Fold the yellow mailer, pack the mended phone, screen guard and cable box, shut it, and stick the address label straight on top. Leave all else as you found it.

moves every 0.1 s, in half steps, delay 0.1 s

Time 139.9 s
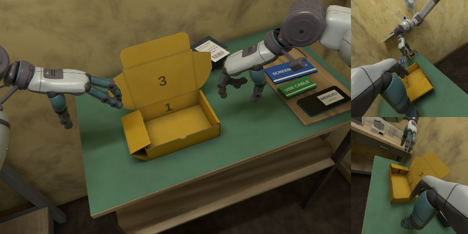C550 R530643385500600500404500530059t521506655i523610657m507561625e656595329 L431631365516599505406517470119t522514652i530370654m506370654e392618254

Rm500557517
Rt500491498m500525501
Rm500509499
hold
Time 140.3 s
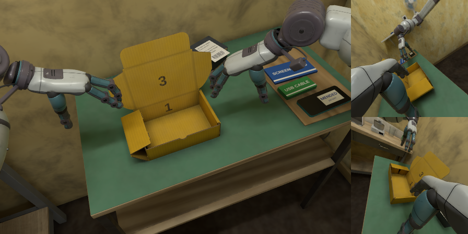C550 R530643385500600500404500530119t522487652i529629654m506628655e656595329 L431631364516599505406517470119t522514652i530370654m506370654e392618254

Lm500503500
Li497500500m500523497
Li494500499m500557480
Li493500499m502569451
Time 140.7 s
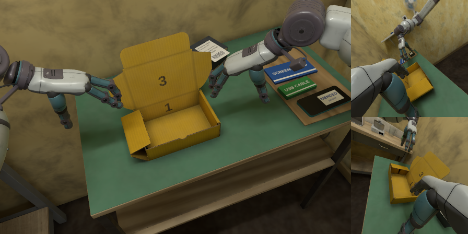C550 R530643385500600500404500530119t522486652i529630654m506630655e656595329 L431631364516599505406517470116t522514652i528371654m506384653e392618254

Li495499499m503549445
Lm502520460
hold
Lm500501495
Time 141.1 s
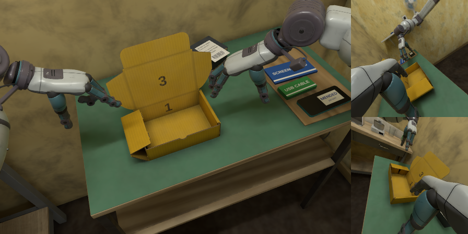C550 R530643385500600500404500530119t522486652i529630654m506630655e656595329 L431631364516599505406517470084t522514652i522373654m508445596e392618254

hold
R498500500500498500500t500507501i500495501m500498500 L500502500500500498500t500493502i500503501
R494502502502494500500t500511502i500491501m500494500 L500506500504500494500t500489501i499506501
R490502504504490500500t500513501i500489501m500491500 L500508500506500490500t500487501i499509501
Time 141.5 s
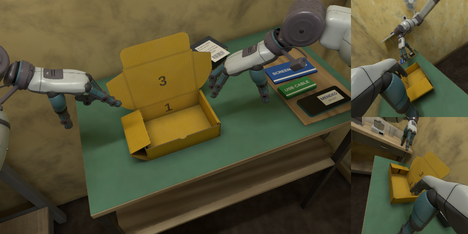C550 R529643385500600500404500529118t522490652i529626654m506629654e655595330 L431631365517598506406518470081t522511653i522375654m508446593e392619253

R486504504504488500500t500512500i500490500m500489500 L500510500506500490500t500488500i500510500
R484502503502486500500t500511500i500490500m500489500 L500512500506500488500t500489500i500510500
R484504505502486500500t499510500i500490500m500489500 L502514500506500486500t500489500i500510500
R482502505504484500500t500511500i500489500m500489500 L502516502509498484500t500489500i500510500
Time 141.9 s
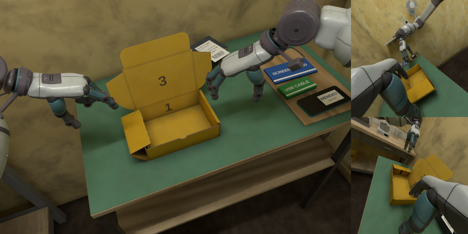C550 R526644386500600502402499520089t522505653i529613655m506616654e652596331 L431633365525596510408527471058t522495653i522388655m508446593e393622251

R482504505506482500500t500511500i500489500m500489500 L502518502511498482500t500489500i500510500
R478504505504480500500t500511500i501489500m500489500 L500518500511498482500t500490500i500510500
R476504507504478500500t500510500i501489500m500489500e473500515 L500518500511500482500t500490500i500511500
R476504507506478500500t500509500i500489500m500489500e473498515 L502520502511500480500t500491500i501511500
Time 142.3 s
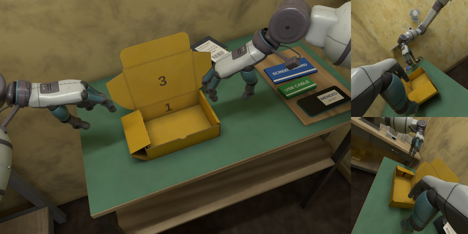C550 R522645387499600505400499506062t521518653i530599655m506602655e647597334 L432637365536591517413540473039t522483653i521400655m508446593e396628247

R476506507506478500500t500508500i500490500m500489500 L502522502513498478500t500501500i500502500m500500499
R476508507504478500500t500507500i500495500m500490500 L502524502513498478500t500490498i501512498m500500497
R476508507504478500500t500502500i500496500m500495500 L504522502513498478500t500501500i500503500m501500500
R476510505506478500500t500503500m500497500 L504522502513498480500t500497500m500500501
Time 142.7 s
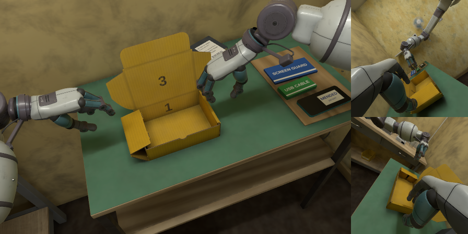C550 R517646389498600509401499490041t521527653i530588655m506589655e641598337 L433641366550583526420555476026t522475653i522411654m508446592e400636244

R478514505506480500500t500502499i500496499 L502524502511500482500t500495500i500506500m500500501
R482518505504482500500t500499500i500499500 L504524502511500482500t500501500i500499500
R486526506502484500500t500501500i500501500 L504524502511498482500t500499500
R488530506502488500500 L506526500509498484500
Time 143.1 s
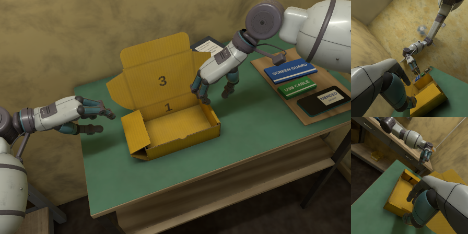C550 R513649390497599512403499476038t521528653i530586654m506588655e635601338 L434645367560573533429567481023t522473653i522413655m509446592e406643243

R488532504504490500500t500501500i500501500 L504524502508500486500
R490530504504490500500 L506526502506500488500e518518501
R492530502e490508502 L506528502506500490500
R498528502e496506500 L506528502504500490500
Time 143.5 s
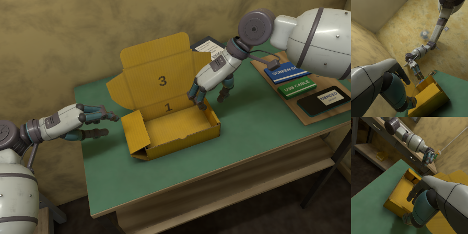C550 R510656391495599513405500468038t522529653i530587655m506587655e631603339 L435650367567565537436575484025t522473653i522410655m509446592e410648242

R500528500e498508498 L506526502504500492500
R502526500 L506522502
R502524498 L506520502502500498500
R500520500 L504518502
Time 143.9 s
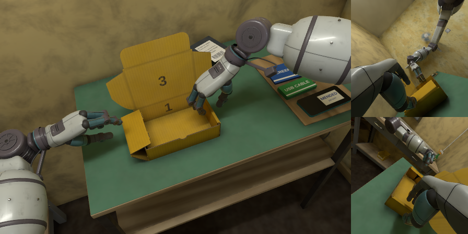C550 R510661391496599513405500468038t522529653i530587655m506587655e631605338 L437655368570561538439578487025t522473653i522410655m509446592e413650243

R500518500 L504518502
R500514500 L504516502
R500516500 L502510500
R500514500
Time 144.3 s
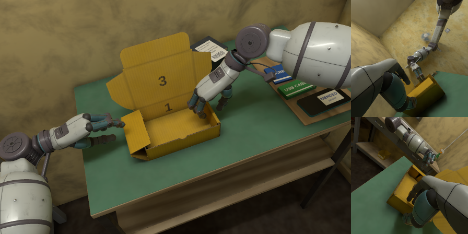C550 R510665391496599513405500468038t522529653i530587655m506587655e631607337 L438658368570560539440579487025t522473653i522410655m509446592e415651243

hold
hold
hold
hold
hold
